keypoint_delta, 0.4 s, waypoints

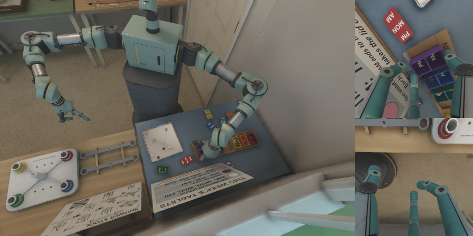R -532 860 444, 0 100 0, -98 0 21, 62, tips 0 -85 146, 13 8 147, -14 8 147. L 223 907 241, -9 99 -10, -26 8 96, 54, tips 0 75 147, 13 -6 147, -14 -6 147. Base. Camera 959, 7 88 47, 100 -7 0

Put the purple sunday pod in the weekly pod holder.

R500500500495500501504500499t500501500i500500500m500500500 L502504504504499485496501513t500479503i498513496m502514496 B500500500
